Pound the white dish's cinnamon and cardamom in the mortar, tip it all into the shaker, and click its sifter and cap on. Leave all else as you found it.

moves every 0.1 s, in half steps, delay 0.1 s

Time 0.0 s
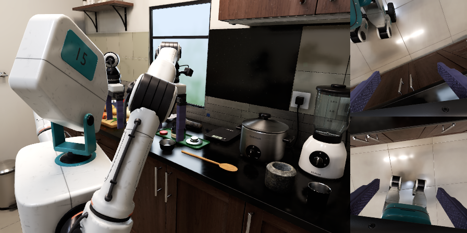C517 R497573435500600500553500415128e490527363 L438583488500600500447500585128e367536475

hold
R500496500 L500496500
R500488500e500488500 L500488500e500488500
R500478500e500476500 L500478500e500476500
R500468500e500464498 L500468500e500466500
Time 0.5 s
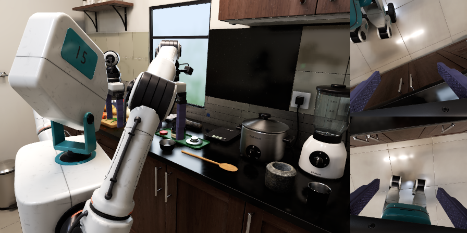C517 R497572435500600500553500415128e490526363 L438581488500600500447500585128e367536475

R500458500e500460500 L500458500e500460500
R500450500e500458502 L500450500e502456498
R500448500e500460504 L500448500e502456498
R500454500e500460502 L500454500e502458500
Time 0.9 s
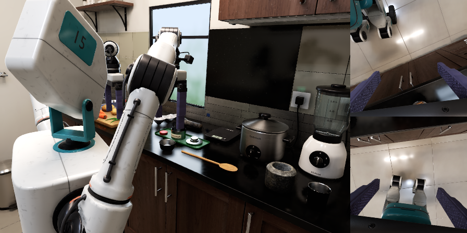C517 R497562434500600500553500415128e490518363 L438571488500600500447500585128e367527475

R500460500e500460500 L500460500e500460500
R500464500e500460500 L500464500e500460500
R500462500e500460500 L500462500e500460500
R500458500e500460500 L500458500e500460500
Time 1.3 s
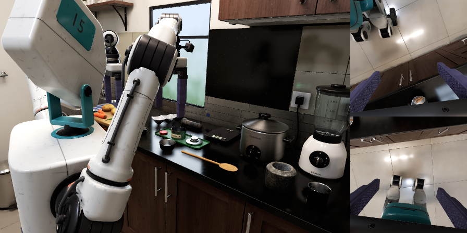C517 R497554435500600500553500415128e490509363 L438563488500600500447500585128e368518475

R500460500e500460500 L500460500e500460500
R500462500e500460500 L500462500e500460500
R500462500e500460498 L500464500e498460500
R500462500e500458500 L500462500e500460500
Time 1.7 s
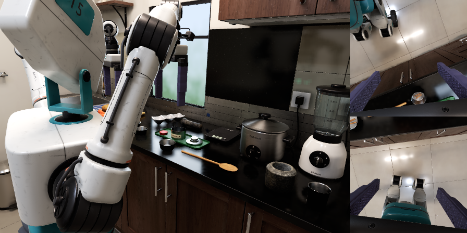C517 R497544435500600500553500415128e490500363 L438553488500600500447500585128e368509475

R500458500e500460500 L500458500e500460500
R500458500e500460500 L500458500e500460500
R500460500e500460500 L500460500e500460500
R500464500e500460500 L500462500e500460502
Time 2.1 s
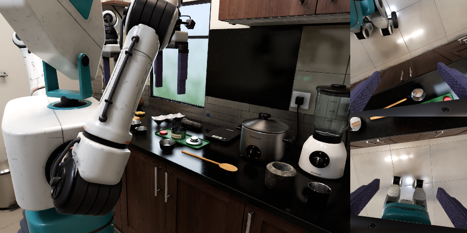C517 R497535434500600500553500415128e490491363 L438544488500600500447500585128e368500474

R500462500e500460500 L500462500e500460502
R500462500e500460498 L500462500e500460500
R500466500e502460496 L500468500e498462502
R500478500e502464496 L500478500e496470503
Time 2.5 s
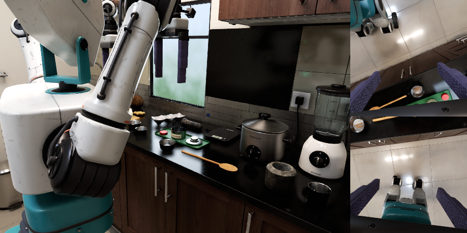C517 R497526435500600500553500415128e490482363 L438536488500600500447500585128e368491475

R500490500e500480498 L500490500e498484502
hold
L500498500
hold
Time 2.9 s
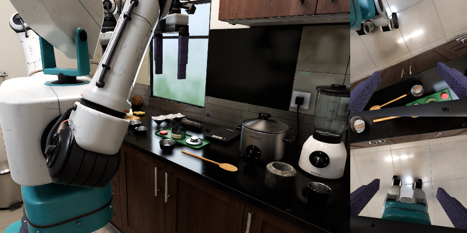C517 R497524435500600500553500415128e490478362 L438534488500600500447500585128e367487475

hold
L517488540517496492500e502512518
L534476581536492482500e502522534
L545468608545488475500e501516522
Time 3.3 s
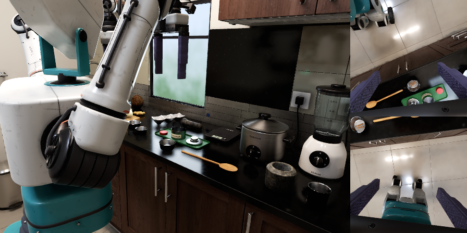C517 R497524434500600500553500415128e490478362 L441532494504599509445495583128e367488476

L550462619552486474500e500504504
L547460611549488476500e501506508
L539464592543490479500e500512516
L523480555526494487500e499512512
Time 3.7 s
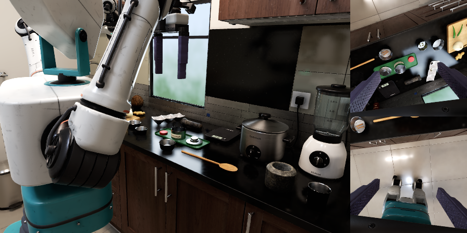C517 R497524434500600500553500415128e490478362 L451524517519588544435478573128e368491480

hold
L502498502502500498500
L500498500
B500500501
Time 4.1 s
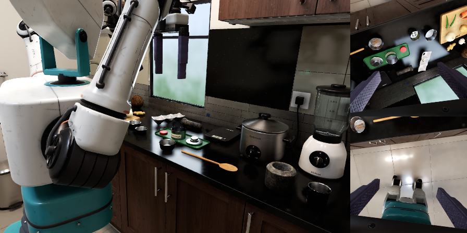C517 R497524434500600500553500415128e490478362 L453523522521584551433475570128e368492482

B502500507
B505500520
B508500534
R500500504 L498502502 B511501547
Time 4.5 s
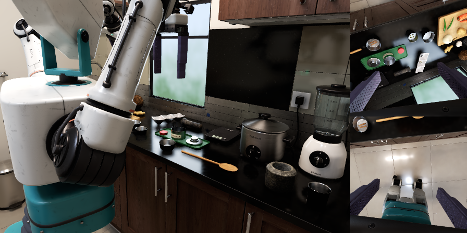C517 R496524437500600500555500417128e491478365 L450523523520584551431475568128e366492481

B514501558
L498500502 B516501566
B517501571
L498500500 B518501573
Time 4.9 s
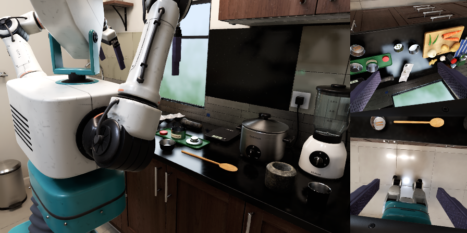C517 R490524452500600500569500427128e497478380 L429523529511584554421475556128e354492473

L498500500 B517501572
B516501568
B515501562
B513501552
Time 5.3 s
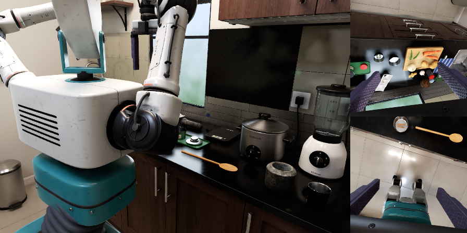C517 R477524472500600500584500446128e501478401 L399523532498584555410475535128e341493461

B510500540
L502500500 B506500527
B503500514
R502500498 L504498499 B505500501
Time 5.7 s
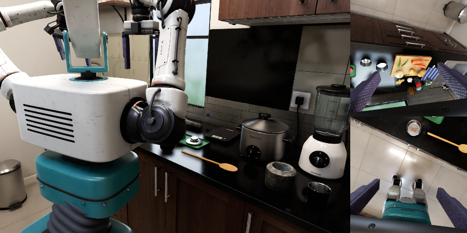C517 R469524479500600500590500456128e501478414 L386523531492584554406475525128e335492452

B516500493
B531500488
L503504508 B545499484
B554499481
